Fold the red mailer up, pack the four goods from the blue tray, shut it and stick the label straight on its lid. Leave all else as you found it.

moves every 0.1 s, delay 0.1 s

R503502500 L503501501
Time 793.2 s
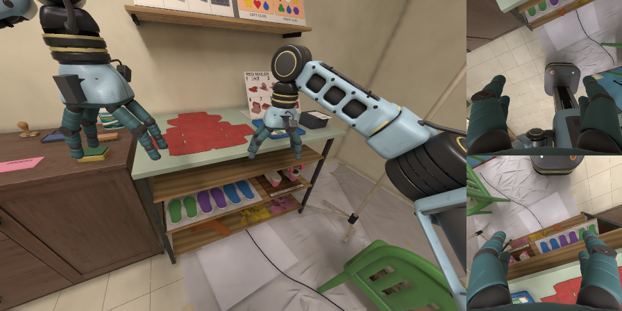C533 R530557347501600501400501498111t519434631i519566631m481566631r481434631e589539302 L449537313500600500600500501112t519566631i519434631m481434631r481566631e408513270 E499534

R501500502 L500496503
R501495502e475480503 L500492503e475506482
R501487502e476472503 L501484503e475498482
R501478502e475464503 L501476503e475490483
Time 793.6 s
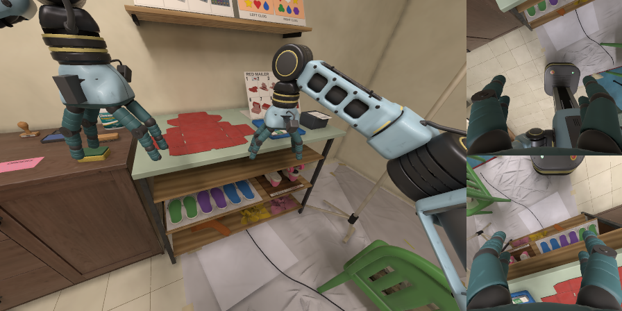C533 R530557347501600501400501498111t519434631i519566631m481566631r481434631e588538302 L449536313501600500600499501112t519566631i519434631m481434631r481566631e408513270 E499534

R501470502e474458503 L501468503e476485483
R501467502e473456503 L501465503e477483483
R501468502e473456503 L501466503e476483483
R501471502e474458503 L501468503e475484483
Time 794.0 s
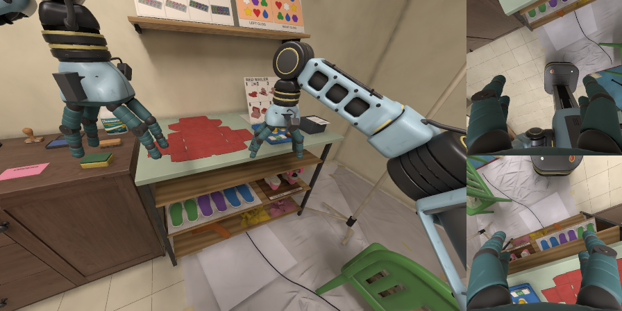C533 R531555347501600501400501498111t519434631i519566631m481566631r481434631e588538302 L449535313501600500600499501112t519566631i519434631m481434631r481566631e409513270 E499534

R501474502e475459503 L501470503e474485482
R501475502e475460503 L501472503e473486482
R501474502e475459503 L501471503e473486482
R501473502e474458503 L501470503e473485482
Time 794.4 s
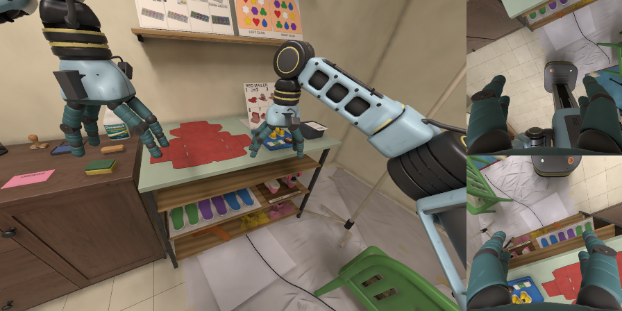C533 R531555347501600501400501498111t519434631i519566631m481566631r481434631e589538302 L450535313501600500600499501112t519566631i519434631m481434631r481566631e410513271 E499534

R501473502e475458503 L501470503e473485481
R501474502e475459503 L500471503e472485481
R502478502e476461503 L501475503e470487480
R501485503e476467504 L501482504e470493480
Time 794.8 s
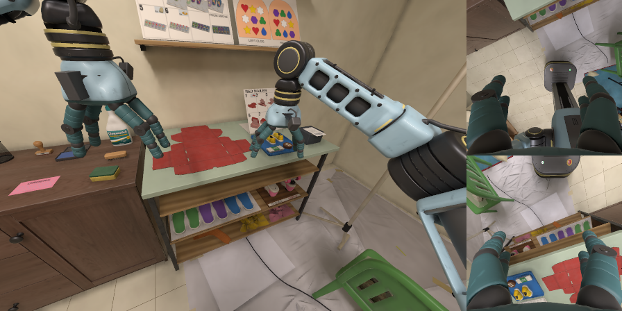C533 R531556347501600501400501498111t519434631i519566631m481566631r481434631e590538302 L450535313501600500600499501112t519566631i519434631m481434631r481566631e410513271 E499534

L501490504
R501498503
hold
hold
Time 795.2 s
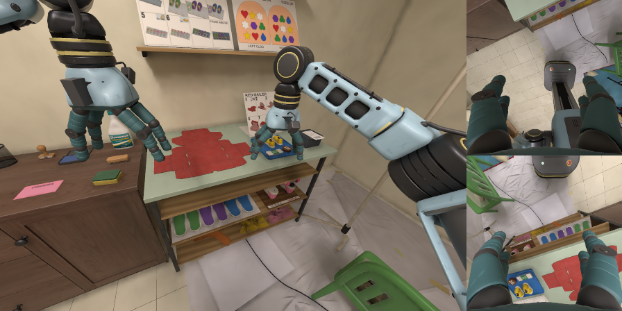C533 R531557347501600501400501498111t519434631i519566631m481566631r481434631e590539302 L450537313501600500600499501112t519566631i519434631m481434631r481566631e410513271 E499534

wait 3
R502502504501502502500
R503503507503504504500
R506503511506508507500
R508503516509513511500
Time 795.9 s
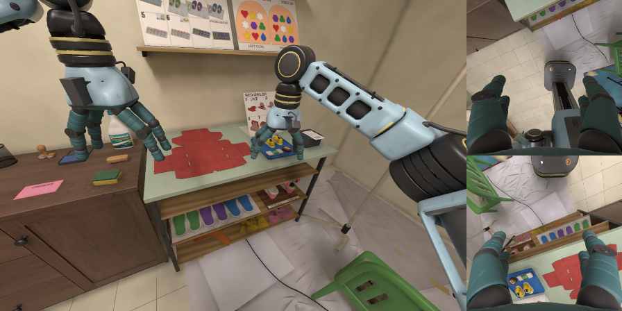C533 R532557348499600503400499501111t519434631i519566631m481566631r481434631e592540302 L450537313501600500600499501112t519566631i519434631m481434631r481566631e410513271 E499534

R511502520512517515500
R513500523515522520500e513499494
R517496525518525524500e522501489
R520491524520529529500e529502484
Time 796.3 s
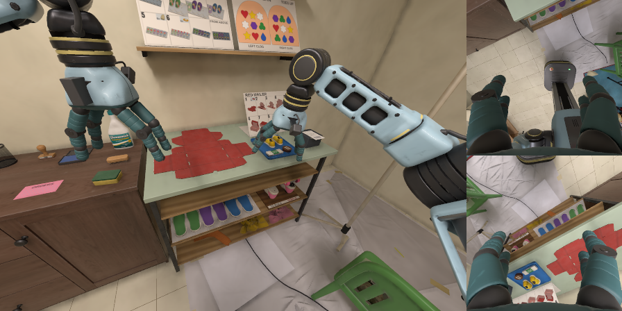C533 R534557354486597517403482518111t519434631i519566631m481566631r481434631e602543298 L450537313501600500600499501112t519566631i519434631m481434631r481566631e410513271 E499534

R523485522521530534500e534504478
R526478518522531539500e538505471
R529471510522530544500e540507464
R531464500522528548500e541508456
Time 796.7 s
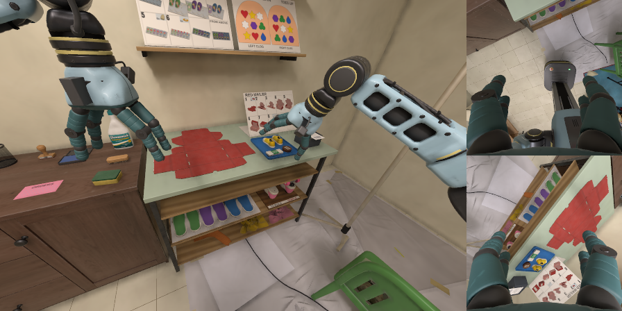C533 R540551360465581547426445539111t519434631i519566631m481566631r481434631e618548287 L450536313501600500600499501112t519566631i519434631m481434631r481566631e410513271 E499534

R530459486522524551500e540509448
R526456470521518552500e536507441
R516451470528506545500e525503449
R499442499545492523500e507498485
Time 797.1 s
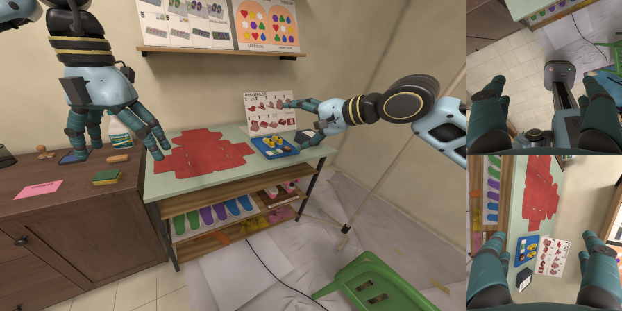C533 R549537356449541575477409534111t519434631i519566631m481566631r481434631e632554264 L450537313501600500600499501112t519566631i519434631m481434631r481566631e409513271 E499534

R479437535565485497500e485493532
R457443558583483471500e467482566
R436461554594484454500
R419482525600483442500e448475575
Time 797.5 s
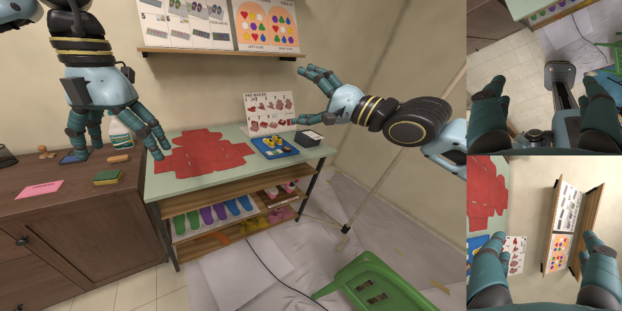C533 R542516366439487578476409466111t519434631i519566631m481566631r481434631e629551272 L450537314501600501600499501112t519566631i519434631m481434631r481566631e410513271 E499534

R416495486603480438500e450476562
R425507454605477439500e457475546
R442526436602472441500e465469530
R463550434594467441500
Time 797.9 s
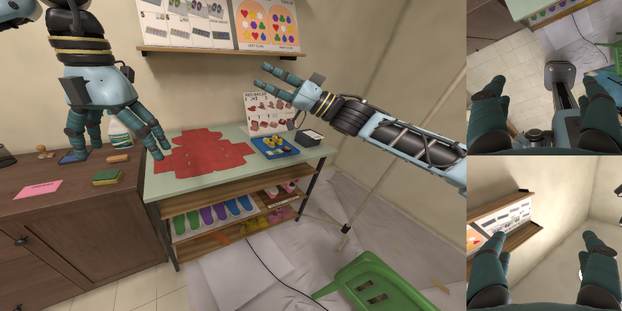C533 R517512360410473533462513408111t519434631i519566631m481566631r481434631e619547285 L450537313501600501600499501112t519566631i519434631m481434631r481566631e410513271 E499534

R486572445584464439500
R510585462573463437500
R534587480561464436500
R555580496550466437500
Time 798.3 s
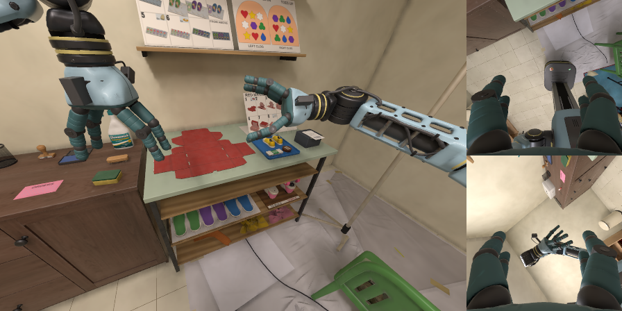C533 R511534341403525493526586457111t519434631i519566631m481566631r481434631e616539286 L450537313501600500600499501112t519566631i519434631m481434631r481566631e410513271 E499534

R569567507540469439500
R578550513530473442500
R579534516522478446500
R575519515516483452500
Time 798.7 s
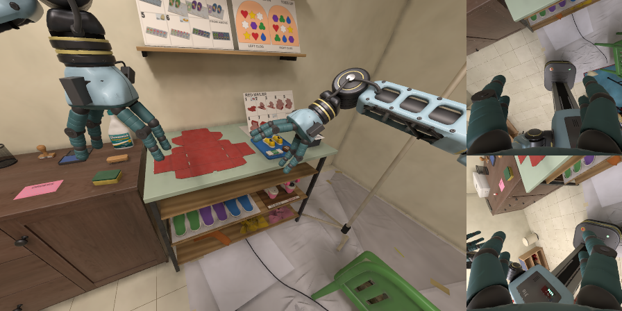C533 R532556341441580490580560509111t519434631i519566631m481566631r481434631e613532286 L450537313501600500600499501112t519566631i519434631m481434631r481566631e410513271 E499534

R567509514511488459500
R555501511508491467500
R542498509505494475500
R528498507503496483500
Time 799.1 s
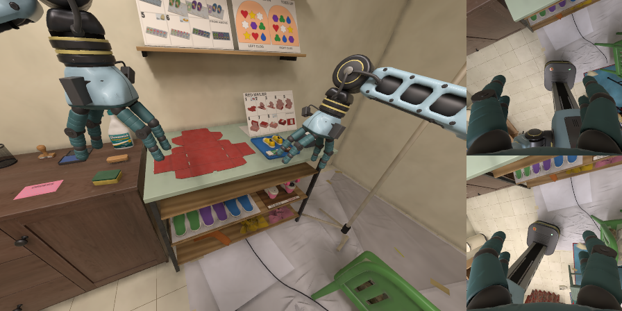C533 R553559344480598496595520526111t519434631i519566631m481566631r481434631e611528285 L450537313501600500600499501112t519566631i519434631m481434631r481566631e410513271 E499534

hold
hold
R503500504
hold
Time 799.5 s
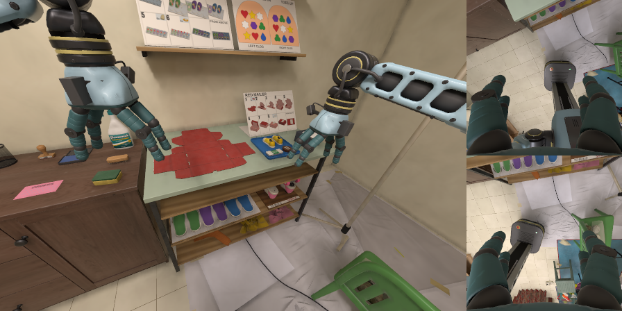C533 R559559344491600498596509528111t519434631i519566631m481566631r481434631e610527285 L450537313501600500600499501112t519566631i519434631m481434631r481566631e410513271 E499534

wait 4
R500501504
R500502506
R501502506
R501502506
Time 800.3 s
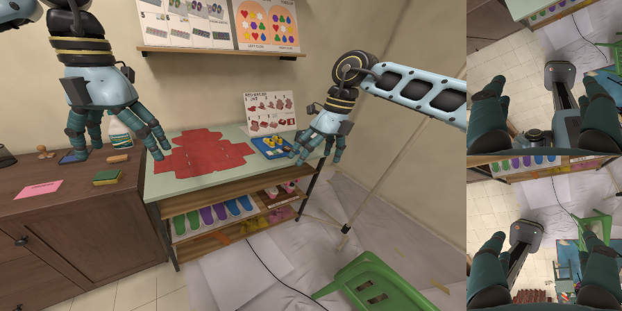C533 R559559345492600498596508528111t519434631i519566631m481566631r481434631e610527285 L450537313501600500600499501112t519566631i519434631m481434631r481566631e410513271 E499534

hold
hold
hold
B501500500
B506500501
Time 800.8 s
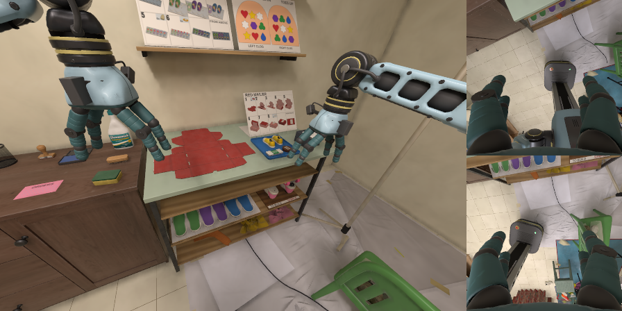C533 R559559345492600498596508528111t519434631i519566631m481566631r481434631e609527286 L450537313501600500600499501112t519566631i519434631m481434631r481566631e410513271 E499534

B514500503
B523500505
B532500506
B539501508
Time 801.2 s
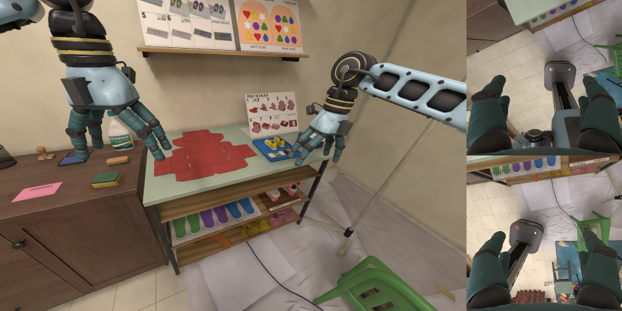C533 R559559345492600498596508528111t519434631i519566631m481566631r481434631e610527286 L450537314501600500600499501112t519566631i519434631m481434631r481566631e411513271 E499534

B546501509
B552501511
B557500512
B559500512
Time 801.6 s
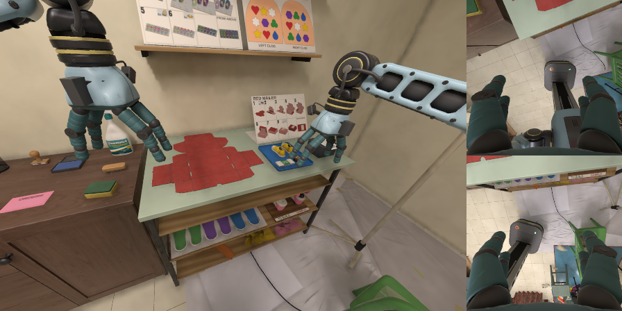C533 R560559344492600498596508528111t519434631i519566631m481566631r481434631e612527284 L451537312501600500600499501112t519566631i519434631m481434631r481566631e411513270 E499534

B561500512
B561500512
B560500512
B558501512
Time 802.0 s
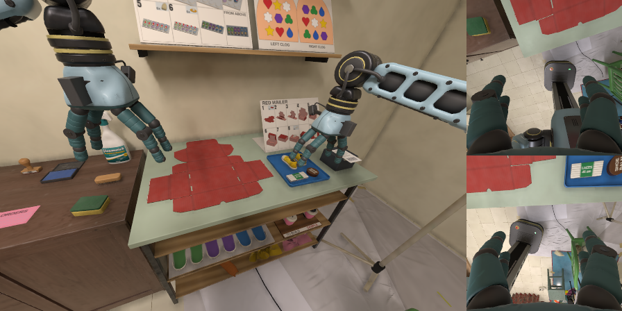C533 R560559343492600498596509528111t519434631i519566631m481566631r481434631e612527282 L451537311501600500600499501112t519566631i519434631m481434631r481566631e410513268 E499534

B554500511
B549500510
B542501508
L499499498 B535501507
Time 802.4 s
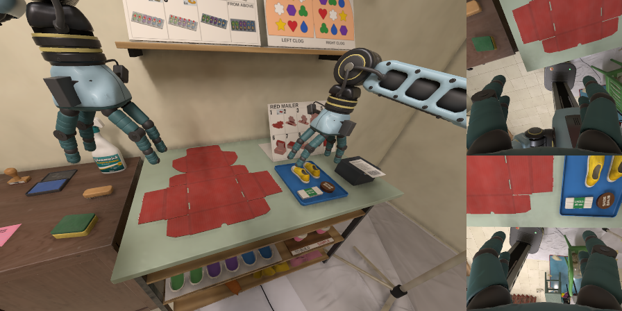C534 R557559342492600498596509528111t519434631i519566631m481566631r481434631e609527280 L449536309500600500600500501112t519566631i519434631m481434631r481566631e406514264 E499534

B527501505
B519500503
B509500501
L501500500
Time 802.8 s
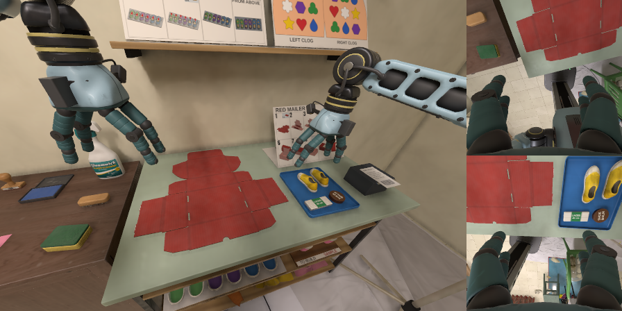C534 R557559341492600498596509528111t519434631i519566631m481566631r481434631e609526279 L448537309501600500600499501112t519566631i519434631m481434631r481566631e406514263 E499534

hold
hold
hold
hold
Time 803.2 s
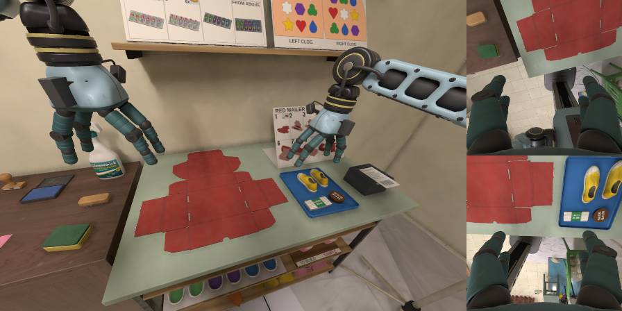C533 R557559342492600498596509528111t519434631i519566631m481566631r481434631e609526280 L448537309501600500600499501112t519566631i519434631m481434631r481566631e406514265 E499534

R502502502
hold
hold
hold
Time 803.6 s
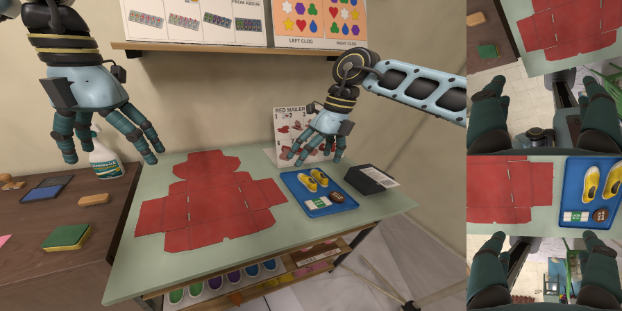C533 R557559342492600498596509528111t519434631i519566631m481566631r481434631e609526280 L448537309501600500600499501112t519566631i519434631m481434631r481566631e406514265 E499534

R502503500 L502502501
E500512
E499535
E499560
L502500502 E499571
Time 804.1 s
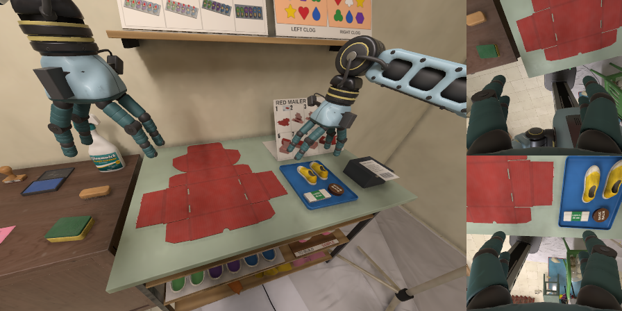C540 R557557342492600498595509529111t519434631i519566631m481566631r481434631e609524281 L448535310501600500600499502112t519566631i519434631m481434631r481566631e405512265 E499540

E499559
hold
hold
hold
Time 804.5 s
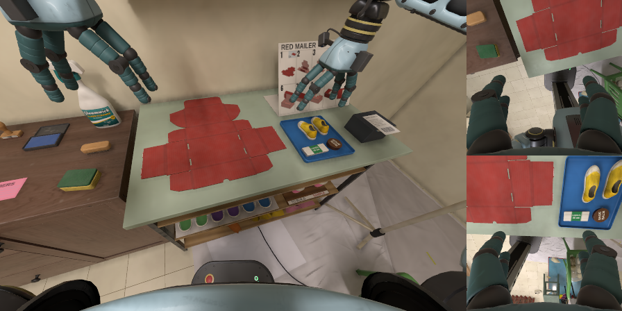C551 R556553345492600498595509529111t519434631i519566631m481566631r481434631e609521284 L448531312501600500600499502112t519566631i519434631m481434631r481566631e405508267 E499552

hold
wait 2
R500503503t500501500i500499500m500499500r500501500 L501503503t500499500i500501500m500501500r500499500
R496513510t500505500i500495500m500495500r500505500 L496516508500498499500t500495500i500505500m500505500r500495500
R490526518 L491534514500495499500
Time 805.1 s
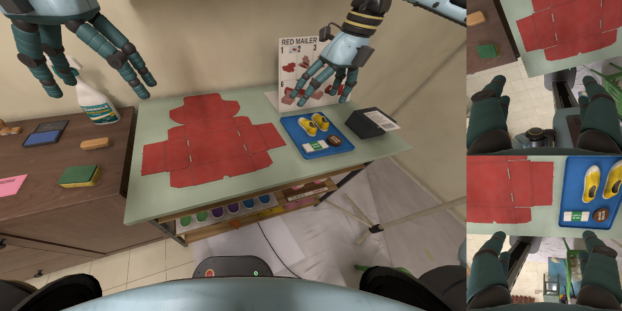C551 R555554346492600498595509529111t519436631i519565631m481565631r481435631e608521285 L447532313501600500600499502112t519564631i519435631m481435631r481565631e404509268 E499552

R484541527t500505500i500495500m500495500r500505500 L484552521500492498500t500495500i500505500m500505500r500495500
R479551534t500504500i500496500m500496500r500504500 L480566526500490497500
R476556538t500506501i500491502m500491502r500509502 L477573528501489497500t500494501i500509502m500509502r500491502e462545484
R476557538t500502500i500498500m500498500r500502500 L477575528501488497500t500498500i500502500m500502500r500498500e465545484
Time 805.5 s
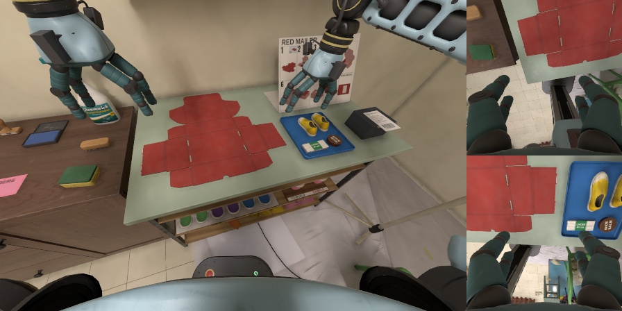C551 R550567355492600497595509529100t519442631i519558632m481558632r481442632e602525292 L442550319504600500599496512102t519559631i519441632m481441632r481559632e398518268 E499552

R478552534t500506501i500491502m500491502r500509502 L476576528501488497500t500494501i500509502m500509502r500491502e468543483
R482544528t500499499i500502499m500502499r500498499 L477575528501488496500t500501499i500498499m500498499r500502499e472542485
R488530519 L479568525501490497500i500498499m500498499r500502499
R494517511 L483557521501491498500
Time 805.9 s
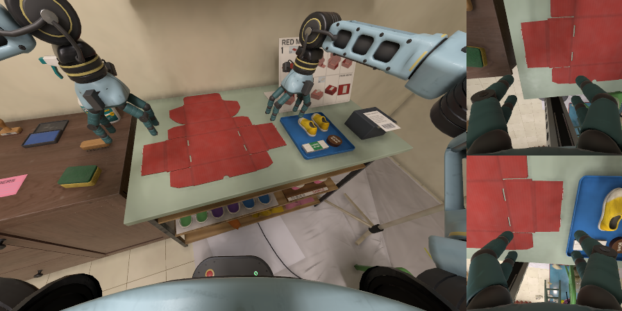C551 R543581364492600497595509529095t519444631i519555632m481555632r481444632e594531300 L434573327507600501597493524096t519557631i519444632m481444632r481556632e392527267 E499552

Rt500498500 L489538514501494499500
hold
hold
hold
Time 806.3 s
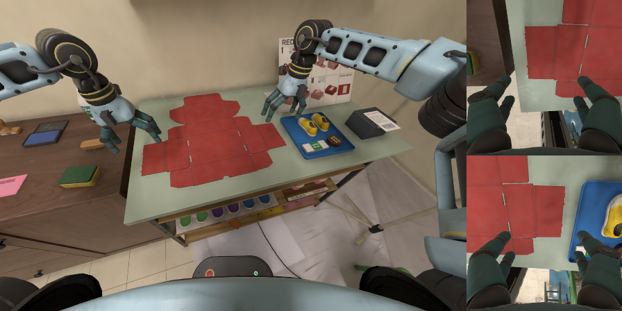C551 R543582365492600498595509529099t519442631i519557631m481557631r481442631e593531300 L431583330508600502595491529100t519558631i519442631m481442631r481558631e391531268 E499552

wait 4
R502503500 L503501504
R502503499 L503501505
hold
R502503500
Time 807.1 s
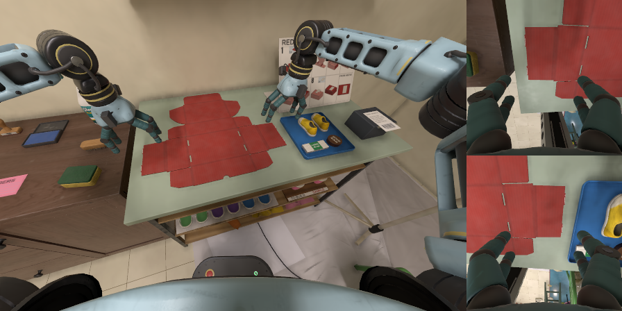C551 R543583364492600498595509529099t519442631i519557631m481558631r481442631e594531300 L431583331508600502595491529100t519558631i519442631m481442631r481558631e391531268 E499552

hold
hold
R499515509 L501513511
R497529516 L500527519
R494547522 L498545526500501500500
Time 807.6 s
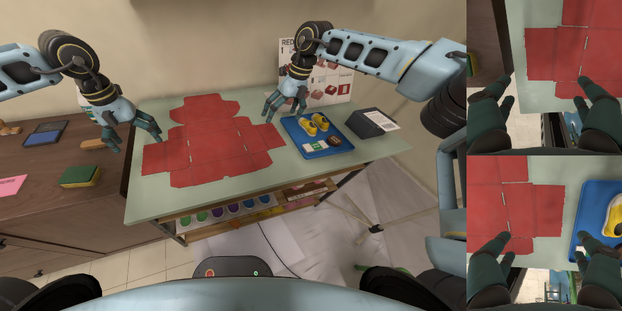C551 R543584365492600498595509529099t519442631i519558631m481558631r481442631e592533301 L431584332508600503595491529100t519558631i519442631m481442631r481558631e392531270 E499552

R494558522 L498556526
R495559516 L498557519e496519503
R498553509500500500500 L499552511
R500542504 L500542505
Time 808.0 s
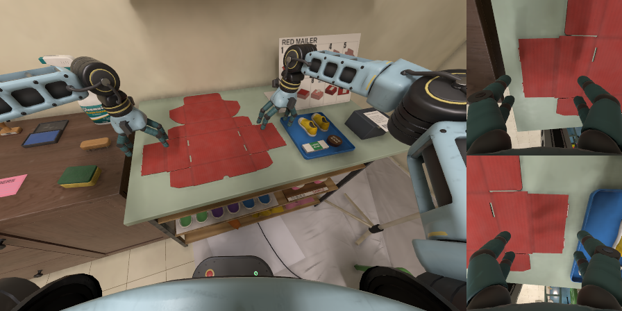C551 R541600371492600497595509529099t519442631i519558631m481558631r481442631e586542305 L430600339509600501596491528100t519558631i519442631m481442631r481558631e394535275 E499552

R500532502 L501532502
R500524501 L501524502e489517490
R501518501 L501518501e488517488
R501512501
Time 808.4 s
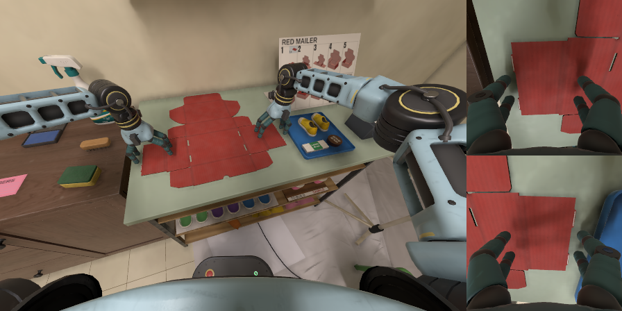C551 R540610371492600497595509529099t519442631i519558631m481558631r481442631e585546306 L430610339508600502596491528100t519558631i519442631m481442631r481558631e394538276 E499552

L502506501
R501507501
hold
R502506501
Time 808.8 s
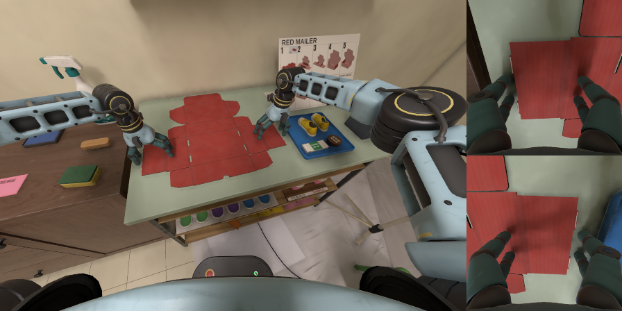C551 R540611372493600498595508529100t519442631i519558631m481558631r481442631e585546307 L430611340508600503596492528100t519558631i519442631m481442631r481558631e394539277 E499552

hold
L502505502
R499505500 L505504503
R496504499 L508503503
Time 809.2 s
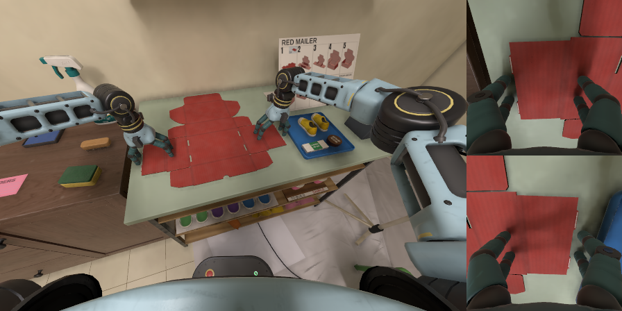C551 R540611372493600498595507529100t519442631i519558631m481558631r481442631e585546307 L430611340507600503596493528100t519558631i519441631m481441631r481558631e394539277 E499552

R494504499 L509503504
R494503498 L509502502
R497503493e488487501 L508502496i500503501m500504501
R501503486i500497501m500497501 L507502488i500504501
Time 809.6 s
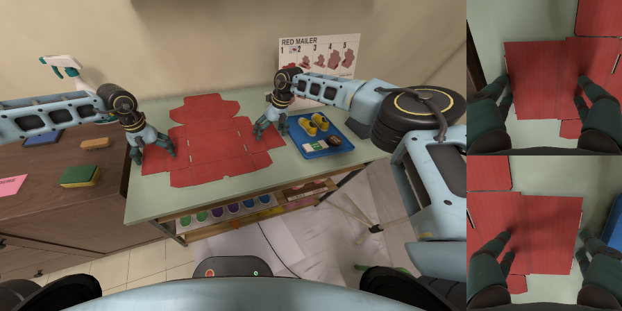C551 R538611371493600498595508529102t519442631i519560630m481560630r481442631e585545306 L432611340507600502596492528102t519558631i519439630m481439630r481558631e394539277 E499552

R505503477i500496501 L507502478m500505502
R507503469m500496501 L508502470i500504501
R508503462i500496501 L509502463i500504501
R508503458i500496501m500495501 L510503459m500504501
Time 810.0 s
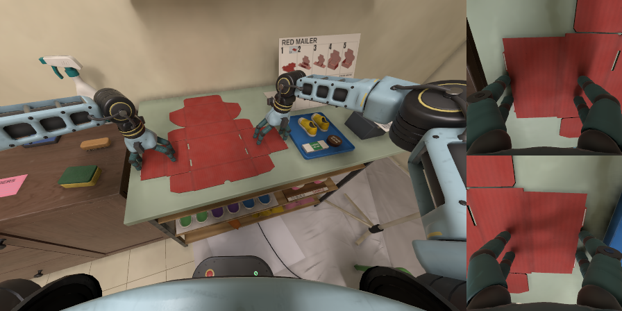C551 R540611362493600498595508529101t519442631i519560631m481560631r481442631e593541303 L434611331508600503596492528100t519558631i519441631m481441631r481558631e391540272 E499552

R509504455i500496501 L510503457m500505501
R509504456 L511503457
R508504459i500496501m500495501 L511503460
R507503464i500495501 L510503465i500503501m500505501
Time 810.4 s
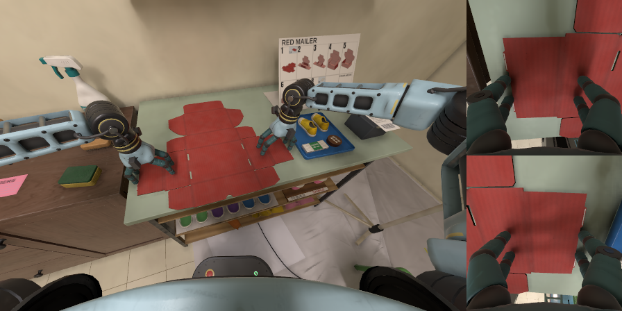C551 R542611349493600499595508529101t519442631i519559631m481559631r481442631e604538297 L436611318508600503596492528100t519558631i519442631m481441631r481558631e386542264 E499552

R506503472 L508503474
R505504481 L507503482499500499500
R503504490m500495502 Li500504501
R503503496 L504502496
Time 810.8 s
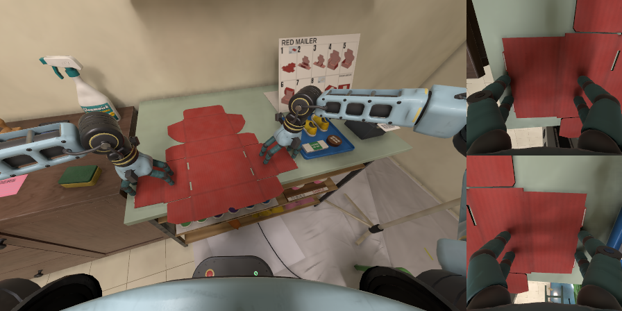C551 R543611341492600498595508529100t519442631i519558631m481559631r481442631e608537293 L437611310508600503596492528100t519558631i519441631m481441631r481558631e384544260 E499552

R505502500 L500501499
R507499501 L497498499m500506502
R507489502m500495501e487485505 L497487500
R505479502i500497501e486480504 L499477501
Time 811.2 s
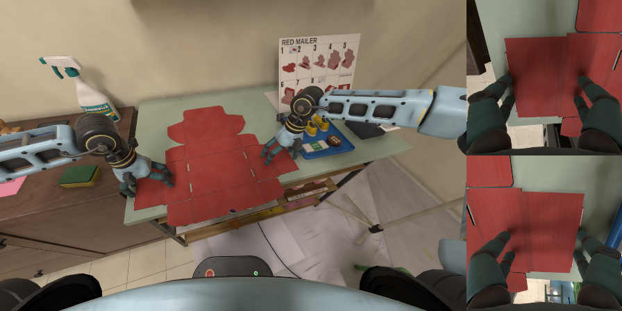C551 R545610341492600497595508529097t519442631i519555632m481555632r481442631e609537292 L436610309508600502596491528097t519558631i519444632m481445632r481558631e384545258 E499552

R503479502i500501500m500501500 L501478502i500499500m500499500
R502486502i500503500m500503499 L502486503i500498499m500496499
Rm500504499 L502495503
Ri500503499 Li500498500
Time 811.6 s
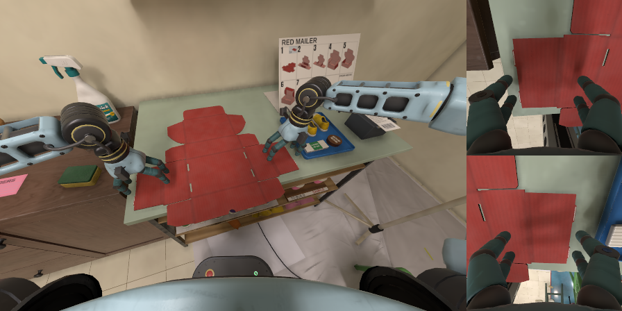C551 R545604341492600497595509529099t519442631i519557632m481556632r481442631e610534291 L436604309509600503596491528098t519558631i519443631m481444632r481558631e383544257 E499552

Lm500498499
Li500499500
hold
Re486502512
Re490513512
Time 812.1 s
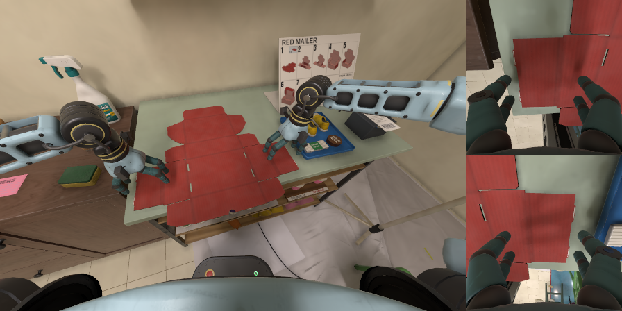C551 R545604341492600497595509529100t519442631i519558631m481558631r481442631e610535291 L436604309509600502596491528100t519558631i519442631m481442631r481558631e383544257 E499552

R501503502e491521513
Re491524513
R498500500500501500500t500492500i500508500m500508500r500492500e487522515 L502499505t500491500i500508500m500509500r500492500
R488492494500502500500e484510515 L500492510t500487500i500512500m500512500r500488500
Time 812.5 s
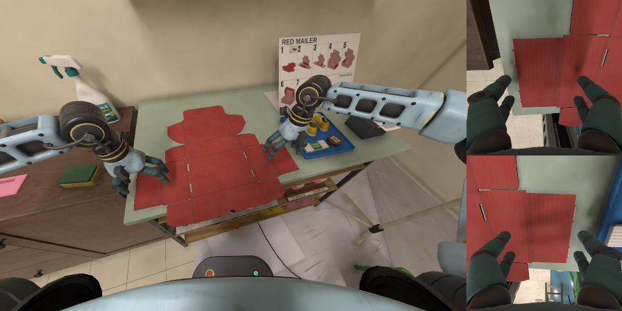C551 R545604341492600497595509529103t519440631i519560631m481559631r481441631e612544291 L436604309509600502596491528097t519556631i519443631m481443631r481557631e383544257 E499552

R474485485500508500500m500507500 L497485517501501499500t500487500i500512500m500512500r500488500
R458483476499523500500 L493480525506505493500t500487500i500511500m500512500r500489500
R447486468498538499500r500499500 L489479531511510486500t500487500i500511500m500512500r500489500
R441493463497550498500 L486482536518516478500t500488500i500512500m500512500r500489500
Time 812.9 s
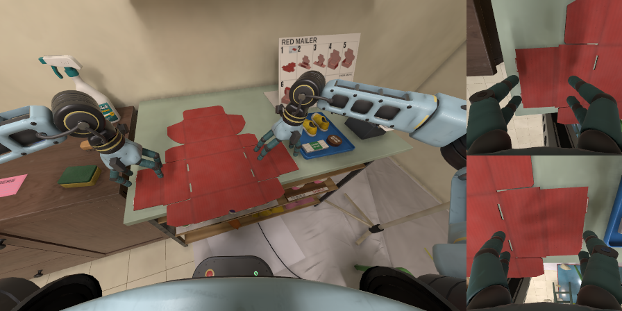C551 R534599334492600499599508510111t519434631i519566631m481566631r481434631e609544294 L434598315515599506596484524066t519539631i519457631m481458631r481543631e383544256 E499552

R439498461497555498500 L483487538522520472500t500488500i500512500m500512500r500488500
R438502460497557498500e434477532 L482492541526522468500t500488500i500512500m500512500r500488500
R438503460497558499500e427476530 L480496542527523467500t500488500i500512500m500512500r500488500
R438504460497558499500e420476527 L479498543528523466500t500488500i500512500m500512500r500488500
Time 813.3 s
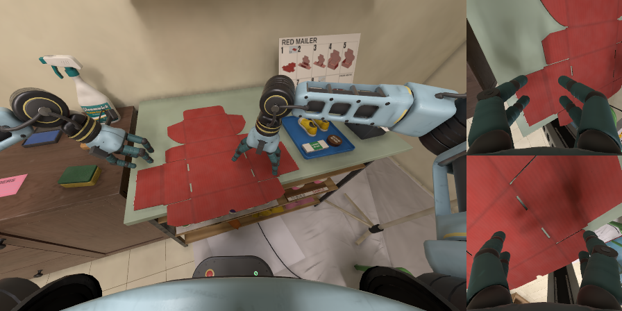C551 R514598322494600500588505452111t519434631i519566631m481566631r481434631e598540300 L430594327548585521588452494038t519525631i519470631m481471631r481530631e381550247 E499552

R439506460496558499500e415479523 L479501543528522466500t500488500i500513500m500512500r500487500
R439512463496557499500 L480504544529522466500t500495500i500513500m500512500r500487500
R443520467497552499500 L483509544528521466500t500495500i500508500m500505500r500489500
R452527476498536499500 L489518541528520467500t500497500i500506500m500506500r500494500
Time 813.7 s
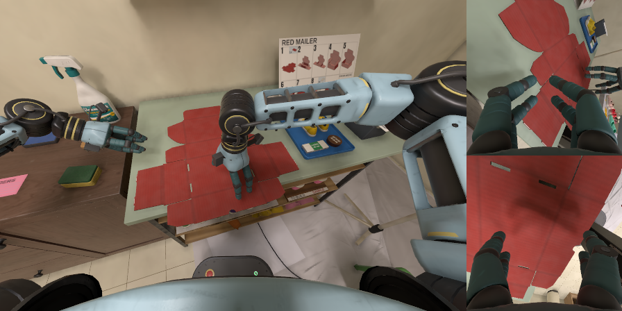C551 R495600309497600499545501411111t519434631i519566631m481566631r481434631e580535306 L424594340580555523559431458015t519515631i519484631m481484631r481516632e382550253 E499552

R464531485499520500500 L497525536525517471500t500497499i500504498m500504498r500496498
R480531493 L505528528519511480500t500499500i500502500m500502500r500498500
R491526498502503502500 L509526519t500497499i500505498m500504498r500494498
R499516499508501503500 L509518509t500494498i500510496m500509497r500489496
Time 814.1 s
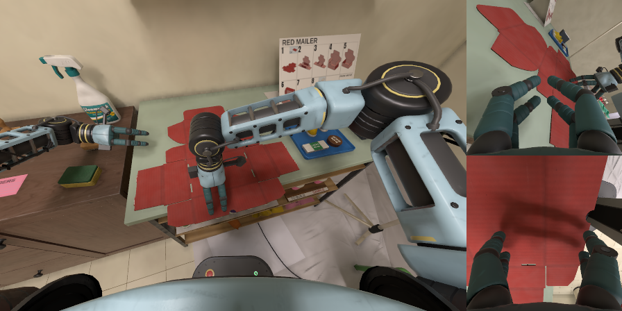C551 R485609304497600499528500404111t519434631i519566631m481566631r481434631e569538307 L423601349594528519533431435008t519512631i519488631m481487631r481512631e389554270 E499552

R502507498516500505500 L507510503501500498500t500500501i500500501m500500501r500501500
R504501497524500507500 Lt500502501i500498501m500499501
R505499495530500509500 Lr500506502
R505499494533500510500 L503502500
